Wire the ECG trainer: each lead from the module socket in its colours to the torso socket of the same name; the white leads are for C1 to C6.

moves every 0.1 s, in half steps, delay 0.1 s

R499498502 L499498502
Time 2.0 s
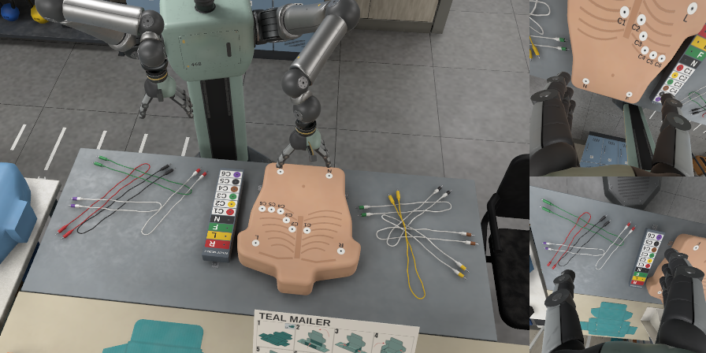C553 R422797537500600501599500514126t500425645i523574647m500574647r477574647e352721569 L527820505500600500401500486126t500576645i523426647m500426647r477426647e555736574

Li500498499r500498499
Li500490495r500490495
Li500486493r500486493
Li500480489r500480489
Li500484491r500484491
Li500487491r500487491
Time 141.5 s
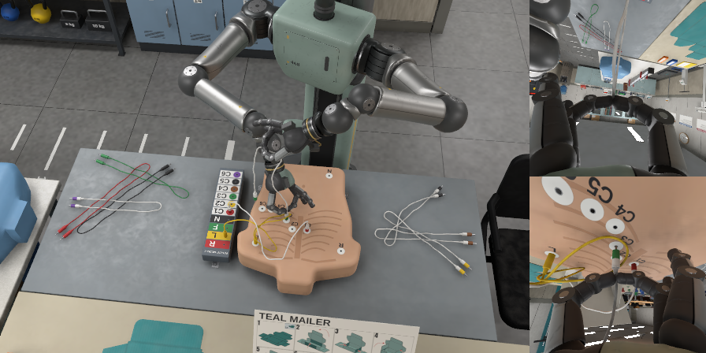C553 R516855481526581448586505551000t500489630i523577645m500505631r477578645e441792567 L496774479418557505499507400000t500501629i523412641m500487630r477423645e622762499

R499508504t500525478i500501499m500466465
R499512504r500499500
R499516504
R500516502
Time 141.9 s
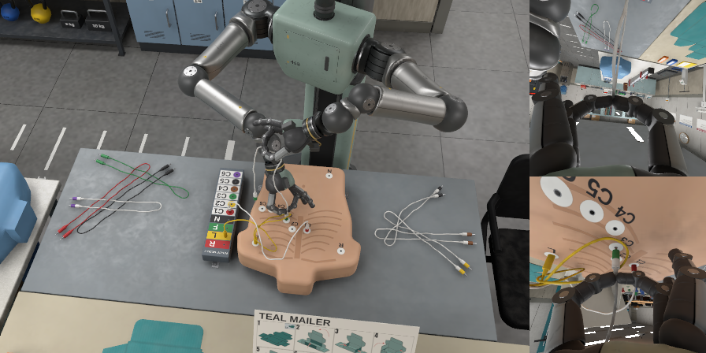C553 R516856481526581447586505550000t500489630i523578645m500505631r477578645e441793567 L496774479418557505499507400000t500501629i523412641m500487630r477423645e622762499

R499518504
R499522504
R499524504
R499528504
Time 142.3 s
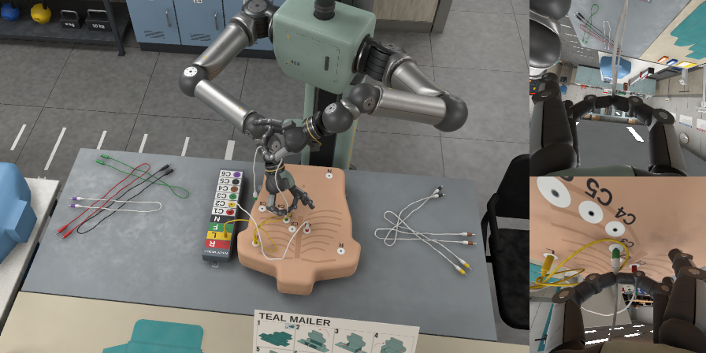C553 R516857480526581447586505550000t500489630i523578645m500506631r477577645e441794567 L496774480418557505499507400000t500501629i523412641m500487630r477423645e622762499

R499532504
R499530504
R500532506
R501536506
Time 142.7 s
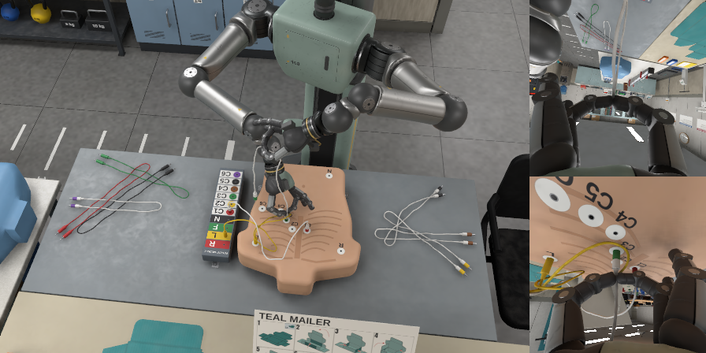C553 R516858480526580446586505550000t500489630i523578645m500506630r477577645e440795567 L496774480418557505499507400000t500501629i523412641m500487630r477423645e622762499

R501540504
R500500500500500500500
hold
hold
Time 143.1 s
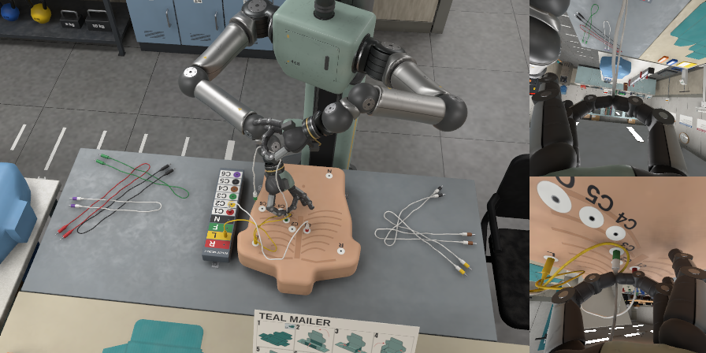C553 R516858480526580446586506550000t500489630i523578645m500505630r477577645e440795567 L496775479418557505500508400000t500501629i523412641m500487630r477423645e622762499

hold
R500502500
hold
hold
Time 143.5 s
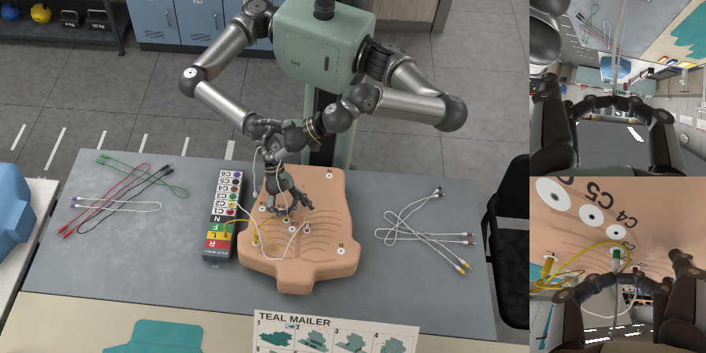C553 R516858480526580446586506550000t500489630i523578645m500505630r477577645e440795567 L496774480418557505499507400000t500501629i523412641m500487630r477423645e622762499

R500498502
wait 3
R499498502
hold
hold
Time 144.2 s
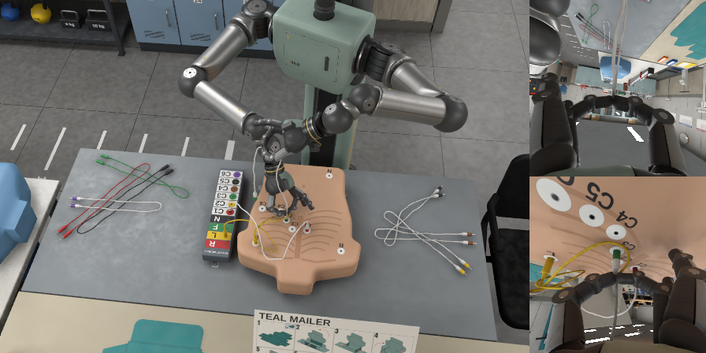C553 R516858480526580446586506550000t500489630i523578645m500505631r477577645e440795567 L496774479418557505499507400000t500501629i523412641m500487630r477423645e622762499

R500498502
Rt500526478i500500501
Rt500521482i500504498m500471473r500505498
Rt500509492i500512493m500488489r500512494
Rt500497498i500518489m500506498r500519489
Rt500495499i500515491m500510500r500517489
Rt500494499i500511492m500511501r500513491
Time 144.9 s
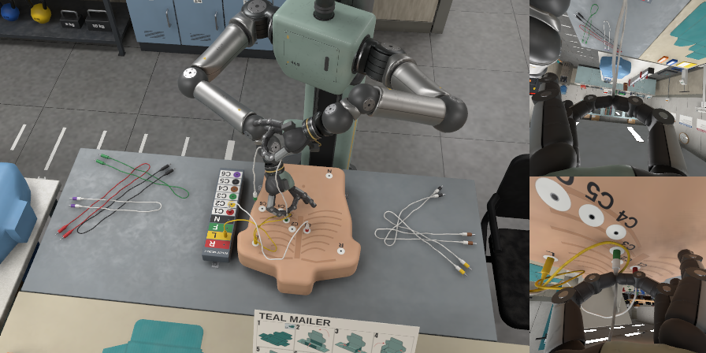C553 R516858480526580446586506550003t500487629i523594636m500508629r477593636e440795567 L496774479418557505499507400000t500501629i523412641m500487630r477423645e622762499

Rt500494500i500509493r500509493
Rt500498500m500503501
R497498505
R491488513t500497500m500503500
